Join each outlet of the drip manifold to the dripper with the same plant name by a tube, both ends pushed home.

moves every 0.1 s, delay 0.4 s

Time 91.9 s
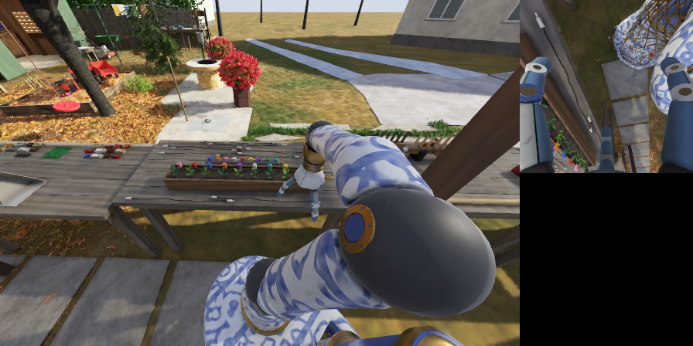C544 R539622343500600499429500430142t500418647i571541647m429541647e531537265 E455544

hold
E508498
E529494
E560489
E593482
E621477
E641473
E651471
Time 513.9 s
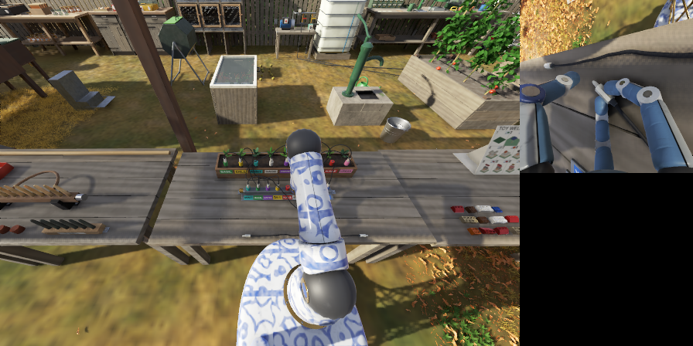C551 R579704330556571457443571543033t500451647i513499643m489498642e531581338 E500551

hold
Ri478496485m520496486
Ri477495484m522495484
hold
Ri479497487m522497486
Ri479499487
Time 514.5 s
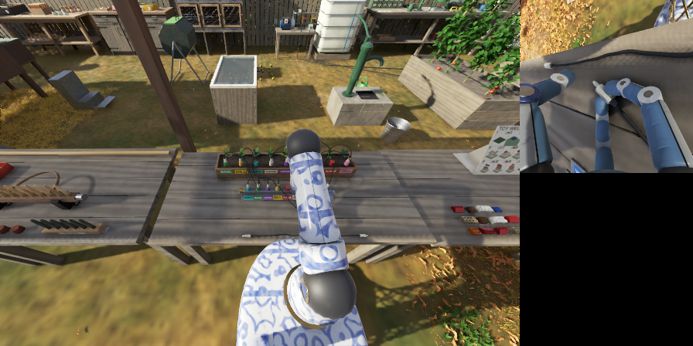C551 R579704330556571457443571543035t500447646i513499643m489499642e531581338 E500551

Rm521499487
hold
hold
hold
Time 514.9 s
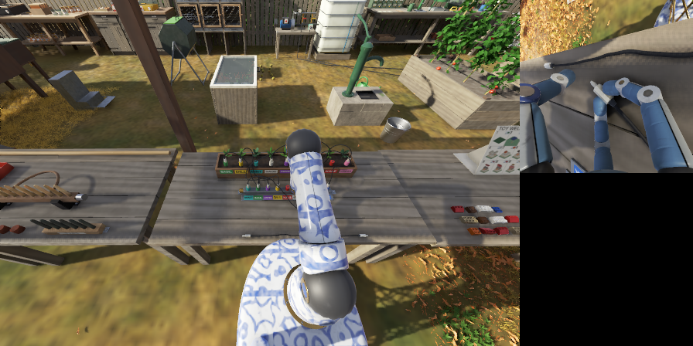C551 R579704330556571457443571543035t500447646i512497641m489496641e531581338 E500551

R500484500
R499467501501501500500
R490456509507504502500
R480451519513508503500
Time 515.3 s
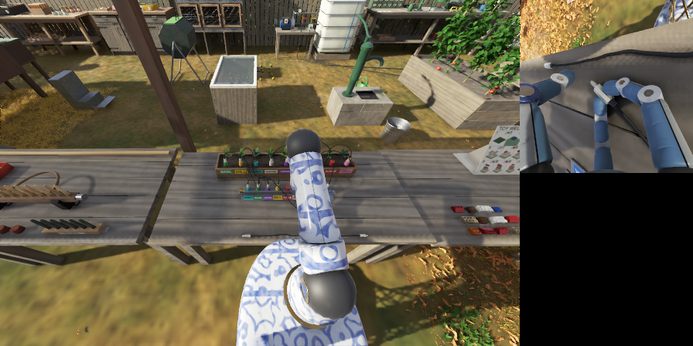C551 R579704330556571457443571543035t500447646i513497641m489496640e531581338 E500551

R472452526518511504500
R468455529521513506500
R467456531522514506500
R467458532522514506500
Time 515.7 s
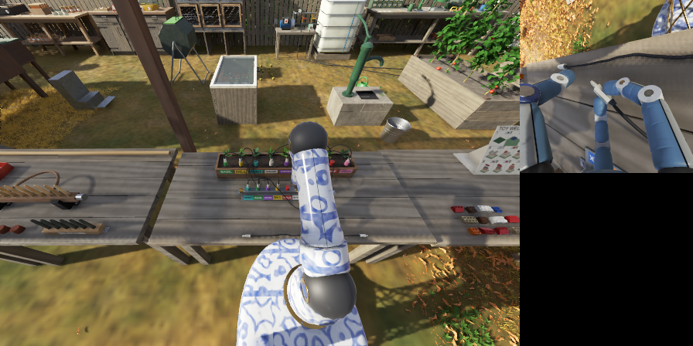C551 R577692332554573459444568547035t500447646i513497641m489496640e531570332 E500551

R464465534523514507500
R462473535524514507500
R461484536524514507500
R459494537525514507500
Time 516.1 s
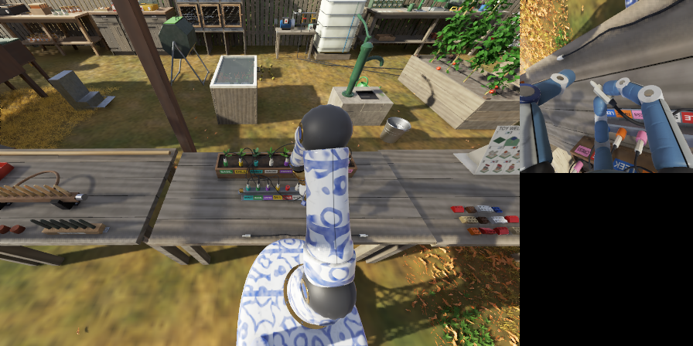C551 R563673345542587475451546574035t500447646i513497641m489496640e532551315 E500551

R458499538525515507500
R458500537525515507500
R458501537525514507500
R458501537525514507500
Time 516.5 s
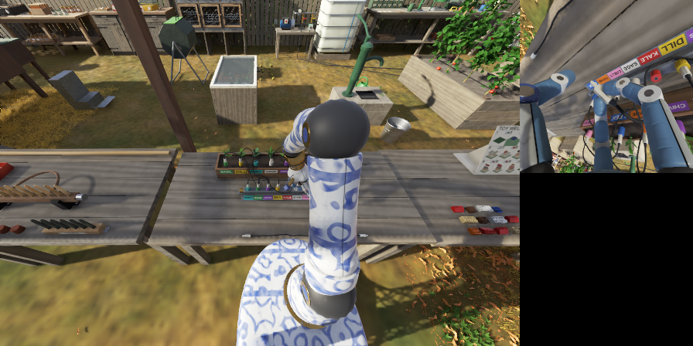C551 R547661360531595499466512593035t500447646i513497641m489496640e530543304 E500551

R457499539526514506500
R456496540526514506500
R454494540525514506500
R454493541525514506500
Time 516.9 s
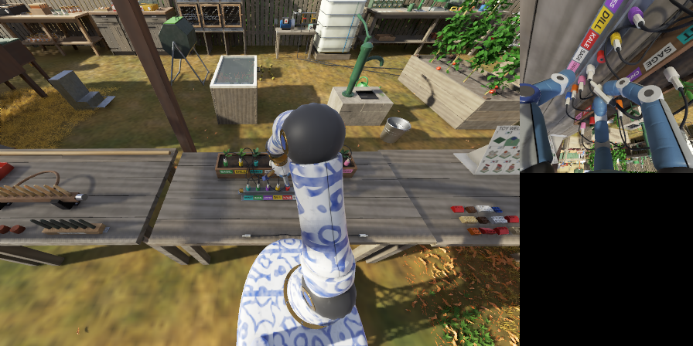C551 R529661377525593528488474596035t500447646i513497641m489496640e519545303 E500551

R458500542524512505500
R465510539521510504500
R481519527513506502500
R495523514
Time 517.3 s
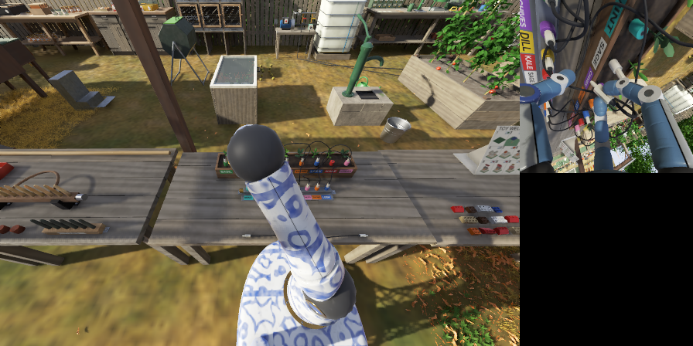C551 R511660395526580554512442581035t500447646i513497641m489496640e496554301 E500551

R502516505
hold
R501501500
hold
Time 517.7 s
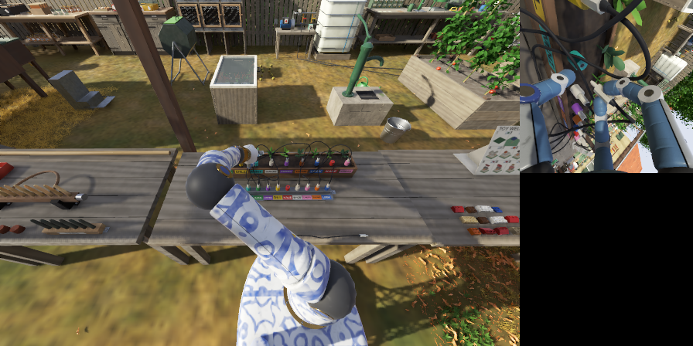C551 R497662411531565569527424559035t500447646i513497641m489496640e476575300 E500551

hold
hold
R500502499501499500500
R499505499502499499500
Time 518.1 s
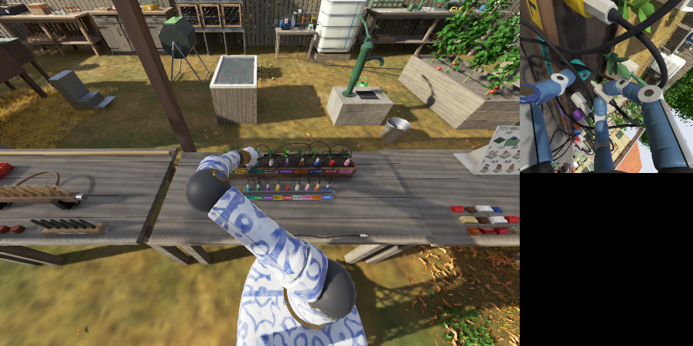C551 R497666412531564570527423558035t500447646i513497641m489496640e474580301 E500551

R499506498
R499506498501499499500
R500505499501499499500
R501505500
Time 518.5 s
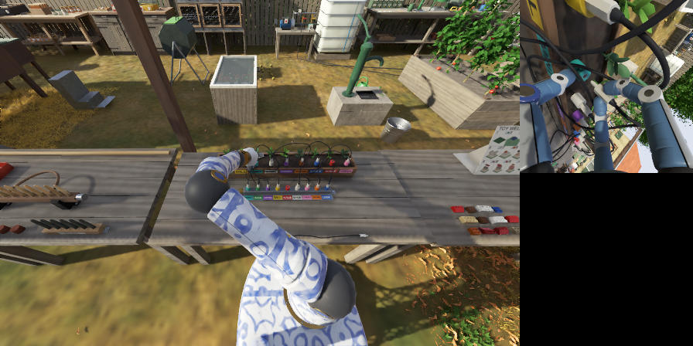C551 R497667412531563571526423558035t500447646i513497641m489496640e473580301 E500551

R502504502
R503504502
R502505500
R500505499
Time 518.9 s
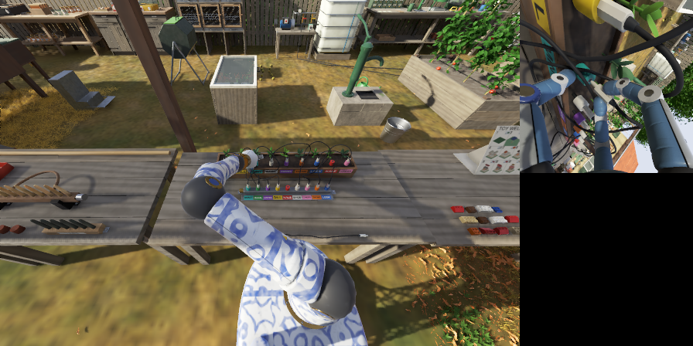C551 R497670411531562572524421557035t500447646i513497641m489496640e470584299 E500551

R499505499
R499506499
R499506499
R500506499
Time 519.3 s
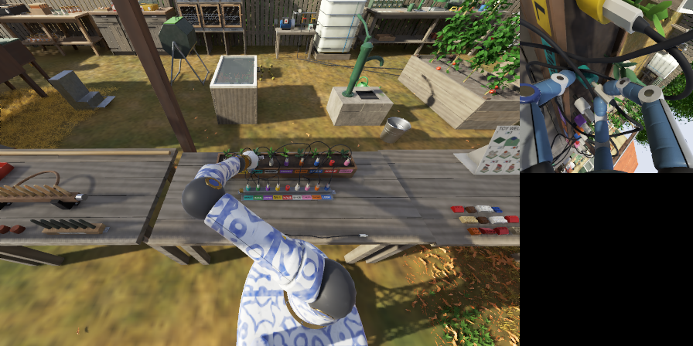C551 R497671412531562572524421557035t500447646i513497641m490497640e470586300 E500551

R500504500
R500502501
Rt500498501
hold
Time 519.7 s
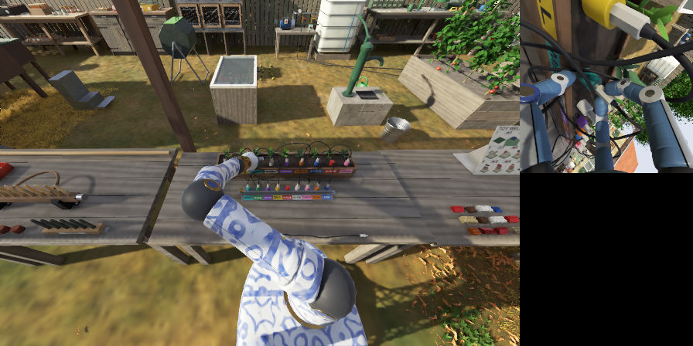C551 R497673412531562572525421556034t500448646i513499642m490498640e469587300 E500551

Rt500498502
Rt500497501
Rt500502500i500508503m499508504
R501502501499501501500t500508499i504510505m494511506
R501502501497502502500t500511499
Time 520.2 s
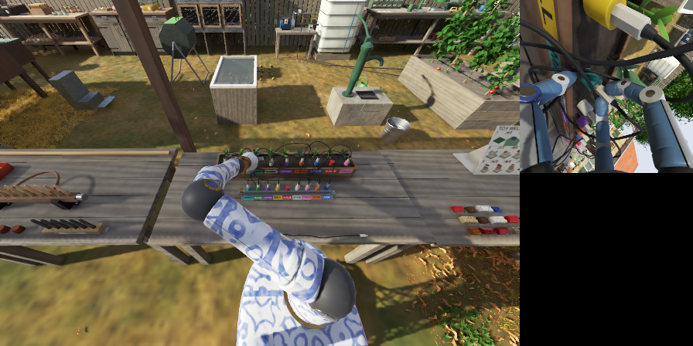C551 R497673411531562572525421557034t500449647i513499642m490499640e469587300 E500551

R502500501490504506500t500512499
R501498500483507511500t500512500
R500492501476509515500t500512500
R499487501471511518500t500506499i490495496m509495497
R500483503469512521500t500506500i508505500m492505500
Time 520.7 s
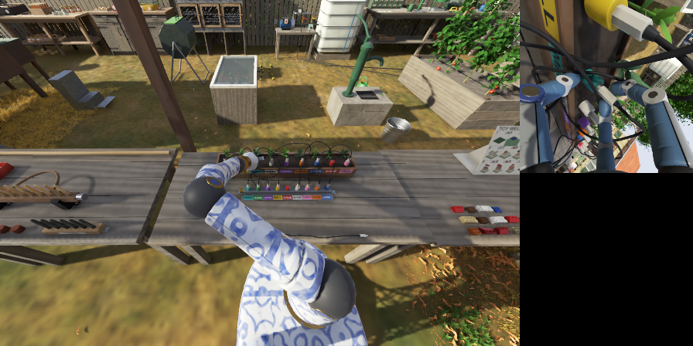C551 R497673411531564570526423558036t500455647i515507646m486507645e471586301 E500551

R501484505468512522500
R501488505473509519500i513508501m488507501
R502492505480506514500i510506501
R501495502488504508500i507505500m496502501
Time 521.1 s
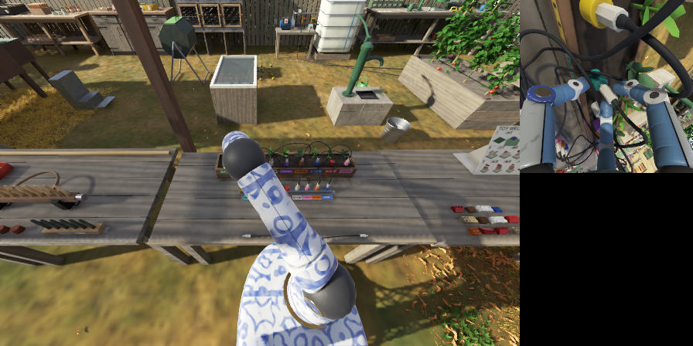C551 R497672410524587542548451573029t500469646i516508646m485509646e496571319 E500551

Rm497501501
R500500500t500501500i500501500m499500501
Rt500507498i491494498m507495498
Rt500513495i482489494m516491493
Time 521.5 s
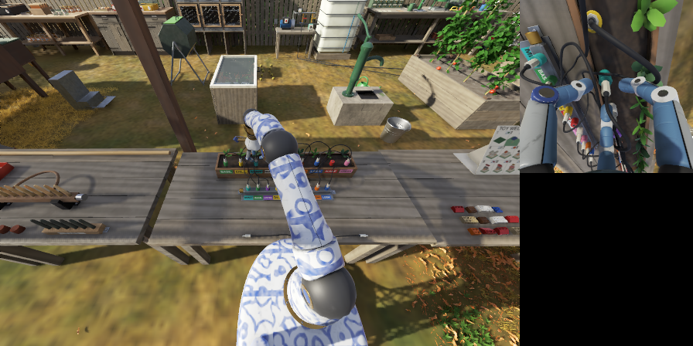C551 R496667411503600504565495575040t500472647i525514646m477514646e515580334 E500551

Rt500517493i477486490m521488489
Rt500494502i503502502m495503502
Ri510506505
Rm484509507
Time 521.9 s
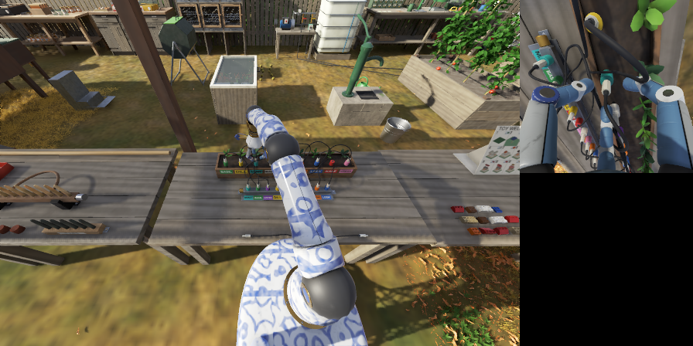C551 R496667411500600500567500574041t500474646i527516646m476514647e516583335 E500551

Rm493504502
hold
Rt500503500i498499500m502499500
R499500499t500506500i496497500m504497500
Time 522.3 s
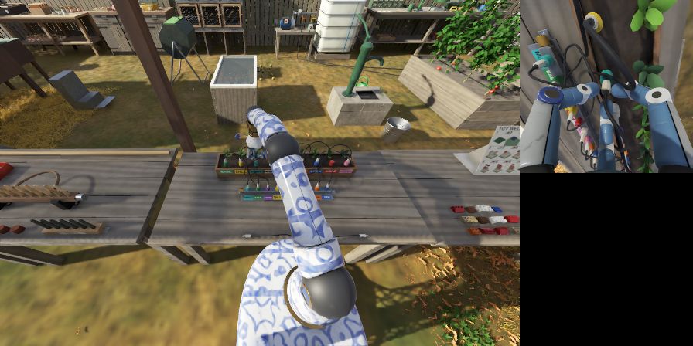C551 R496667411500600500567500574027t500477645i518510645m483510644e516583335 E500551

R498501498
Rt500505500i496497500m504497500
R499500499t500505500i495498500m504498500
Rt500505500i495498500m504498500
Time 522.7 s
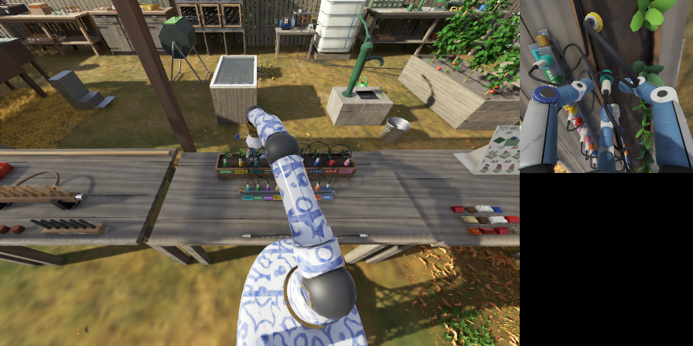C551 R496667411500600500567500574038t500474647i523513647m477514646e516583335 E500551

R500500500t500505500i495498500m504498500
R500501500t500505500i495497500m504497500
Rt500505500i495497500m504497500
Rt500505500i495497500m505497500
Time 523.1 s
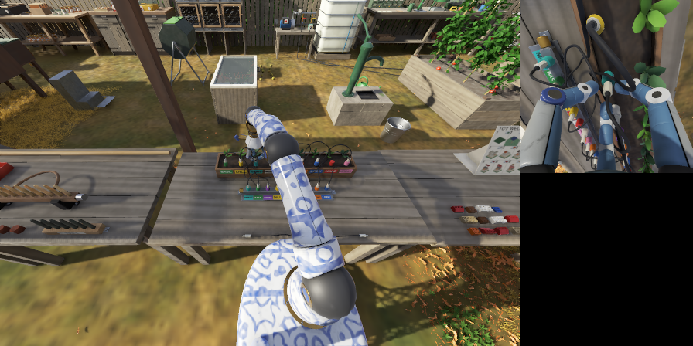C551 R496667411500600500567500574027t500480647i519510647m481511647e516583335 E500551

Rt500505500i495497500m505498500
Rt500505500i495497500m505498500
Rt500505500i499499500m501500500
Rt500506500
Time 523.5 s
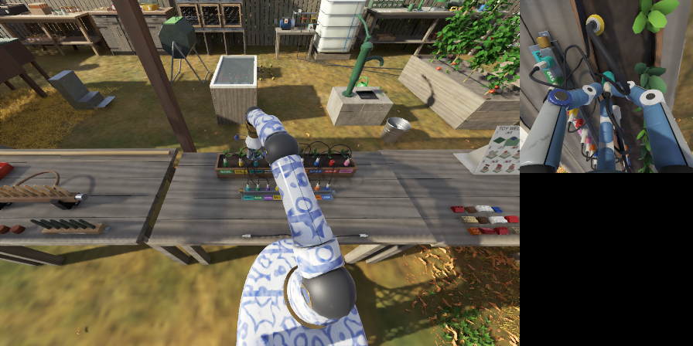C551 R495668411500600500567500574014t500486647i512508647m486508647e516583335 E500551

Rt500504498i493496496m507496497
Rt500506496i489494494m511494495
R501501501i489494495
R502502501
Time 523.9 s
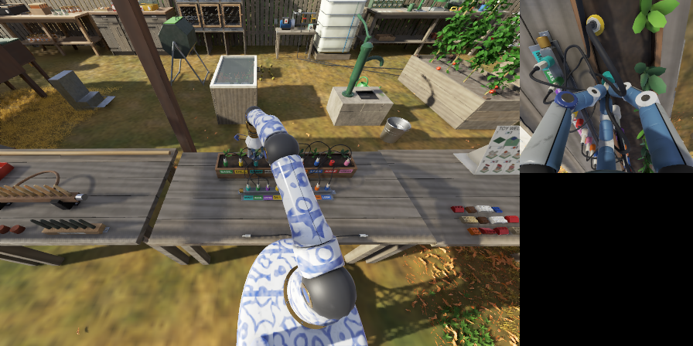C551 R495668411500600500567500574007t500492647i510506648m488507648e516583335 E500551

R502503501
R501505500
R501506500
R501508500
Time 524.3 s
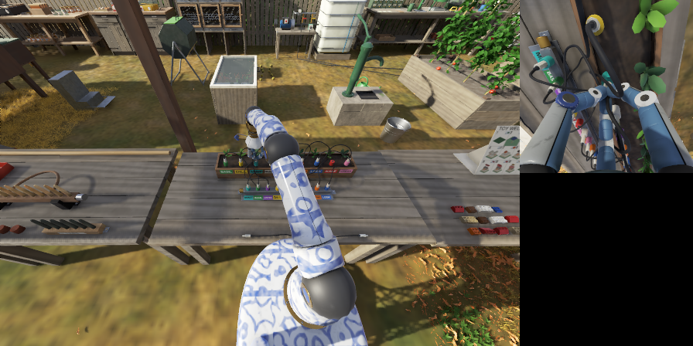C551 R496667411500600500567500574003t500493646i509504646m489505647e516583335 E500551

R501510500
R501511500
R501512500
R501512500
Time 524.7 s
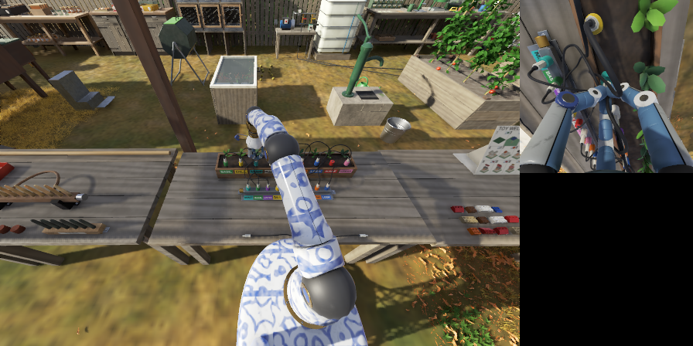C551 R496668411500600500567500574002t500493646i508503646m489505647e516583336 E500551

R501512499
hold
hold
R501509500t500504498i492497496m508497496
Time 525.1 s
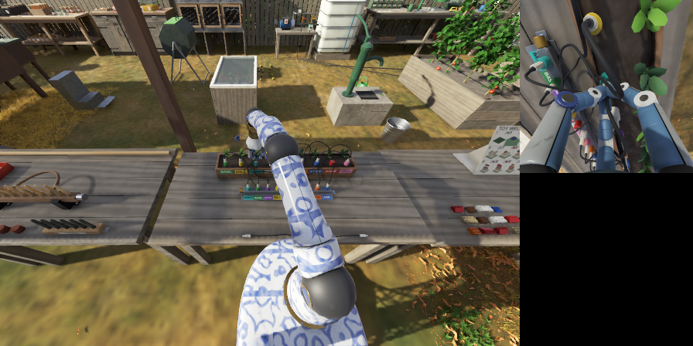C551 R496669412500600500567500574002t500493646i508503646m489504647e516584336 E500551

R501507500t500499499i497500498m504500498
R501504500t500493501i503504500m499503500
R501501499t500491501i506505501m497504501
R501493500t500491501i506506501m496504501
R501481500t500495500i506506501m496504501
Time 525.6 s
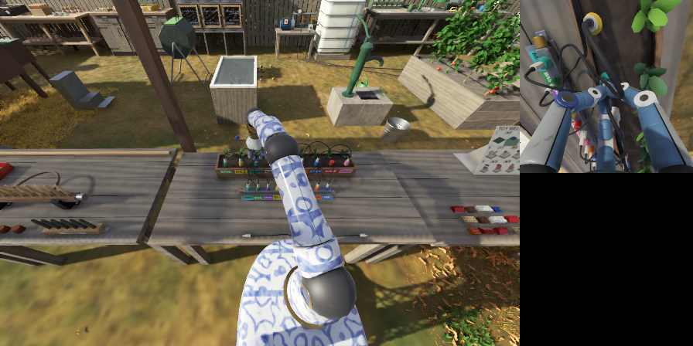C551 R496669412500600501567500574002t500493646i508503646m489504646e516584336 E500551

R500464500t500499500i502502500m498502500
R500452500
R500458499m500499500
R500470500
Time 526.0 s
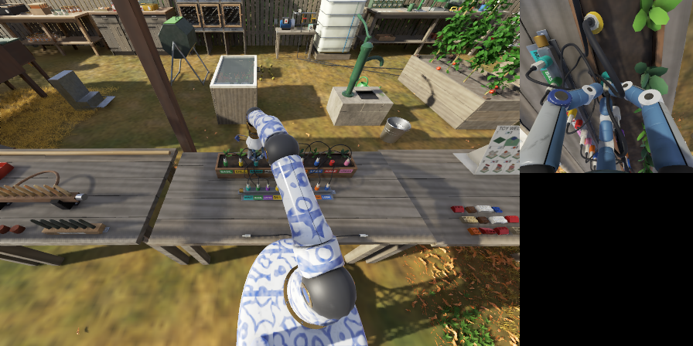C551 R496669411500600500567500574011t500486647i512505646m488506646e516583335 E500551

R500485500
hold
hold
hold
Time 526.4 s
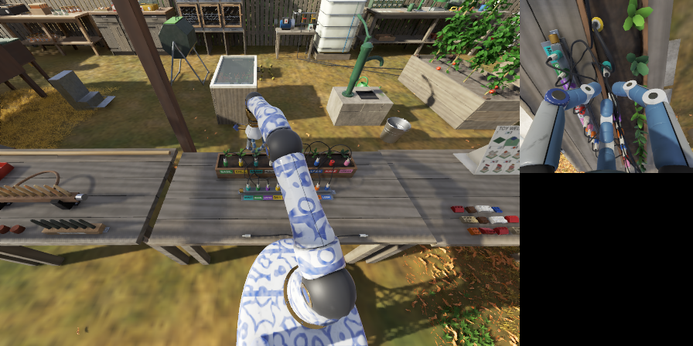C551 R496651411500600500567500574018t500484647i515509646m485509647e517578333 E500551

hold
hold
hold
hold
B500497500
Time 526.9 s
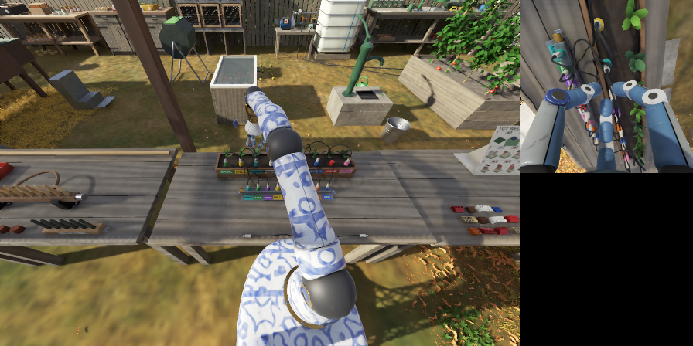C551 R496648411500600500567500574018t500484647i515509646m485508647e517577333 E500551

B500487500
B500473500
B500460500
B501452500
B501448500
B501448500
B500452500
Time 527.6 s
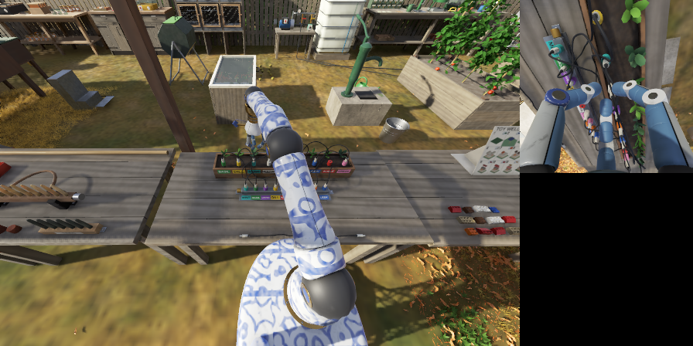C551 R496648411500600500567500574018t500484647i515509646m485508647e518577333 E500551

B500461500
B500474500
B500488501
hold
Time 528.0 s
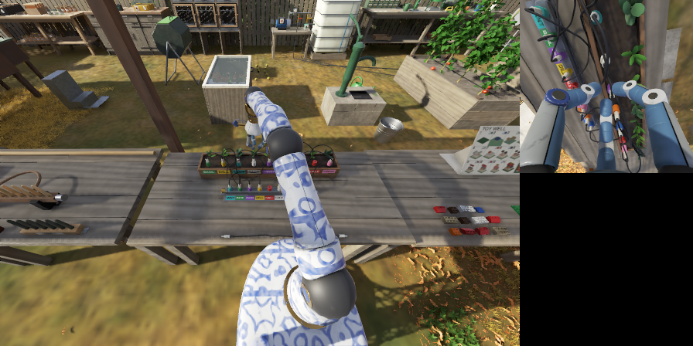C551 R496648411500600500567500574018t500484647i515509646m485508647e517577333 E500551

hold
hold
hold
hold
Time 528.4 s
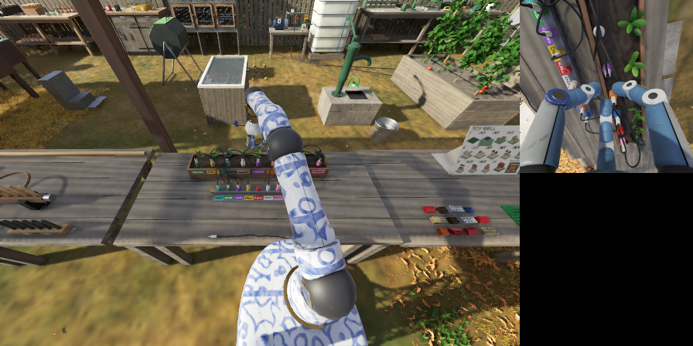C551 R496648411500600500567500574018t500484647i515509646m485508647e516577333 E500551

hold
R496504486498504504500
R491509470498509508500
R487512457501512510500
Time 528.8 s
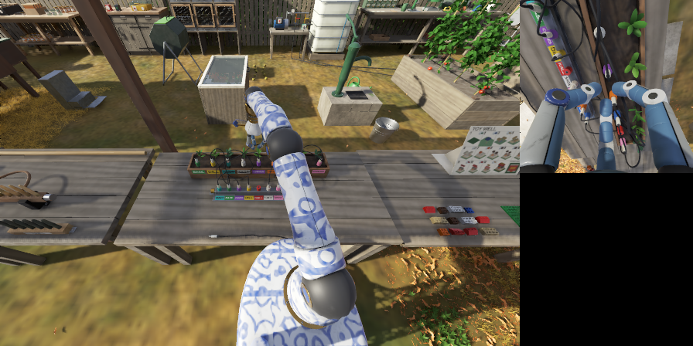C551 R496648411500600500567500574018t500484647i515509646m485508647e517577333 E500551

R484514449505514510500
R483515443511515510500
R482515438515515510500
R482513436516514511500
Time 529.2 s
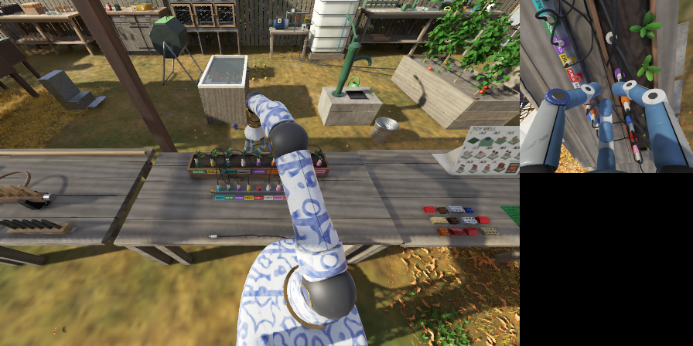C551 R494650405495600498571505570018t500484647i515509646m485508647e518570329 E500551

R482512437514513512500
R485511442508511513500
R487510447501509514500
R488511451495507514500
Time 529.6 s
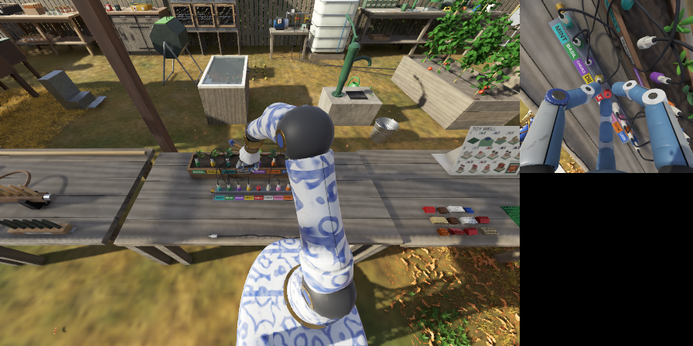C551 R486656382481597516584507554018t500484647i515509646m485508647e520548309 E500551

R487514452490506516500
R485516453485506519500e558523539
R484520453479507522500e564541552
R483527451475507523500e568565562
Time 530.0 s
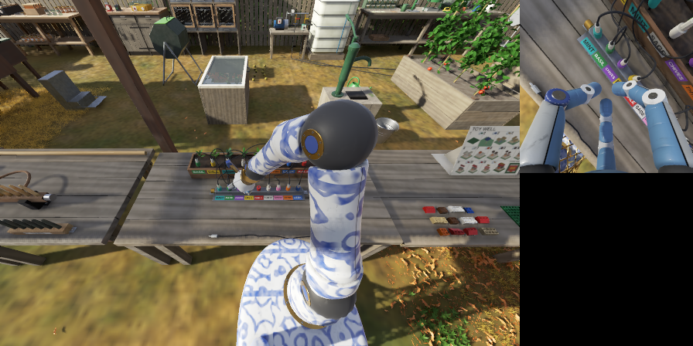C551 R478660355466588533590520539018t500484647i515509646m485508647e528539297 E500551

R482532452475508522500e562587563
R481536456477508519500e550601555
R484534472485505512500e527585538
R489529490494501505500e506554521
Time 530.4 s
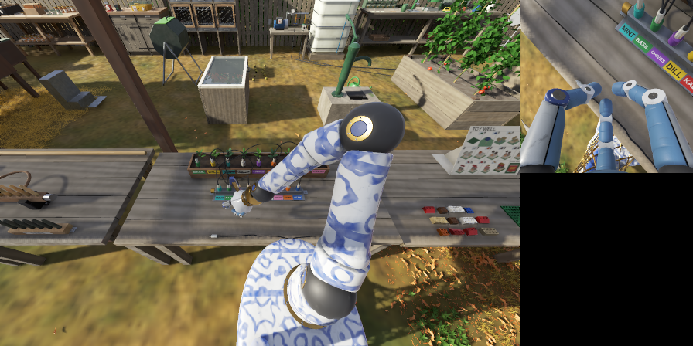C551 R471668334446582518584551521018t500484647i515509646m485508647e549548311 E500551

R494518498e498526510
Re498508503
hold
R500500500
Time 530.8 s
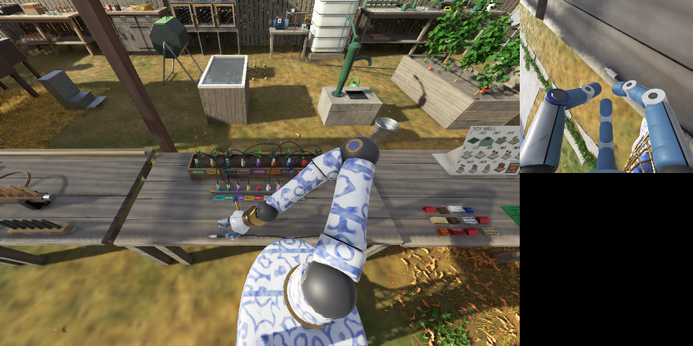C551 R463682318430571504571571498018t500484647i515509646m485508647e568585333 E500551

R499501500
R493506499
R486512499500499500500
R479518499500498500500
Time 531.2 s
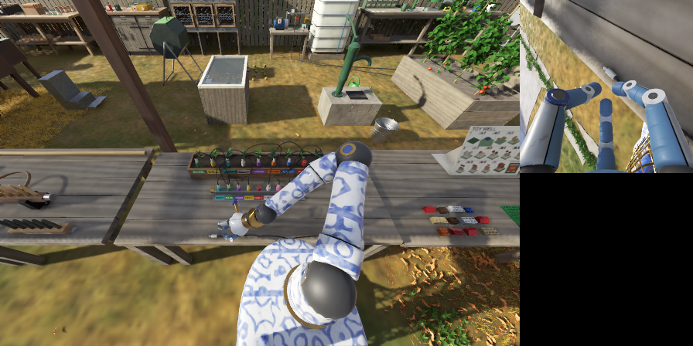C551 R462685318429571503570571498018t500484647i515509646m485508647e568591336 E500551

R475523499500498500500
R475524499
R479523499500499500500
R487520499
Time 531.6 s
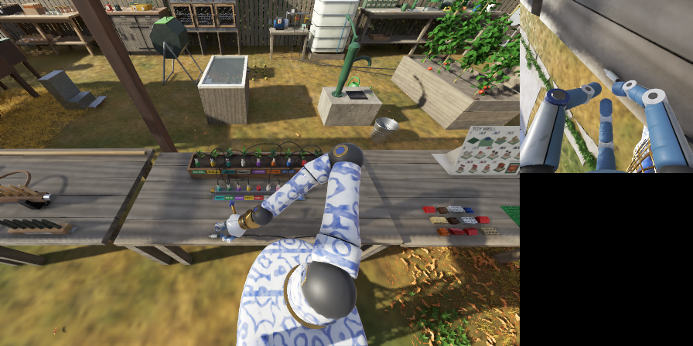C551 R459688318429571502570571498018t500484647i515509646m485508647e565594338 E500551

R495517500
R499512500
R500507500
Rm500504501
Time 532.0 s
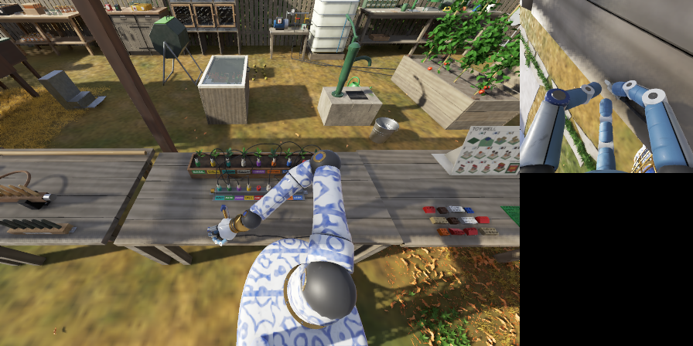C551 R448699317429570500570571500018t500484647i515509646m485508647e554606343 E500551

Ri500505502
Rm499506502
Ri500506503m499507502
Rt500492500i491499500m510499499
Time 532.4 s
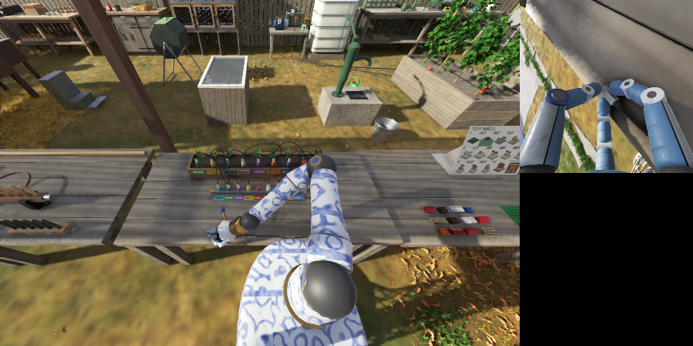C551 R448703318429570500570571500015t500484647i515504645m486503645e553611344 E500551

Rt500473500i478491485m521493487
Rt500471501i479492485
Rt500472500i480495486m519496488
Ri482500489m518500490
Ri482501491
R500500500
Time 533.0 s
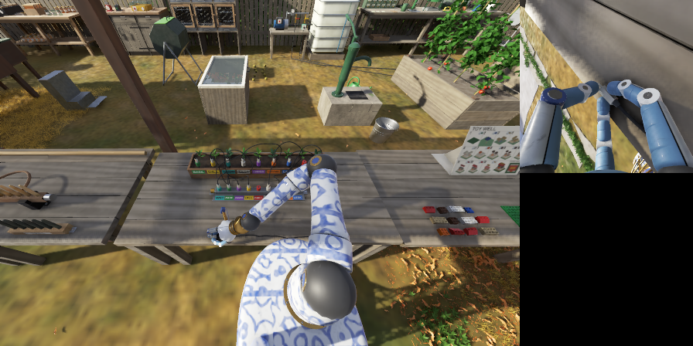C551 R448703318429571500570571500017t500475647i512502646m488501645e553612344 E500551

Rm518499490
hold
hold
Ri481496488m520497489
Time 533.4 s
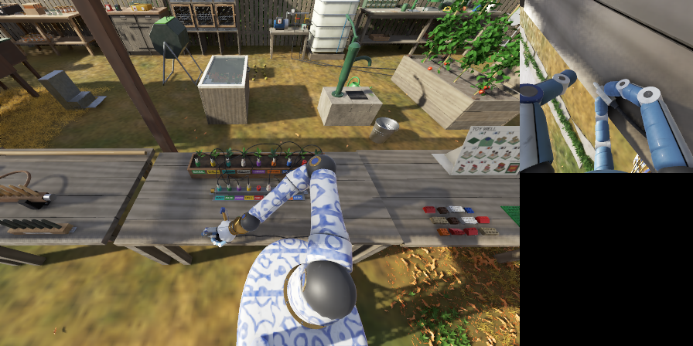C551 R447703318429570500570571500034t500449647i511499643m488499643e553612344 E500551

Ri479494484m522495484
hold
Ri479496485m522496485
Ri479499487m521499487
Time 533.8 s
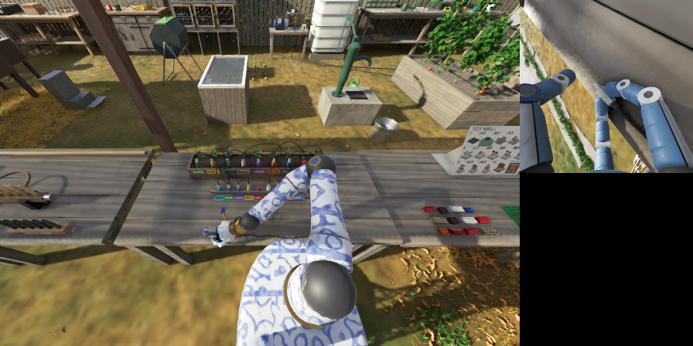C551 R447704318429570500570571500035t500447647i511500643m488499643e553612344 E500551

Ri479500488
hold
hold
hold
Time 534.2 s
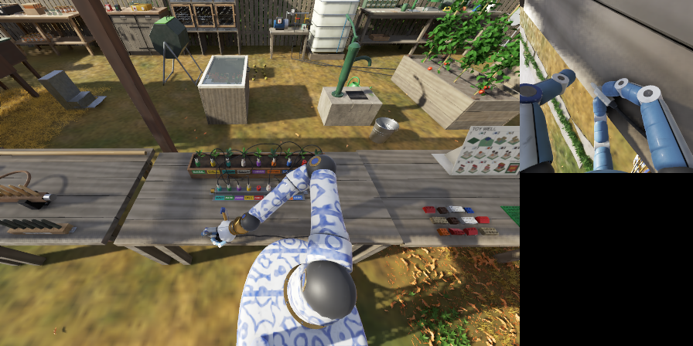C551 R447704318429570500570571500036t500447647i511496640m488496641e553612344 E500551

R500485500
R501468501501499499500
R506456508505495495500
R512450515510491490500
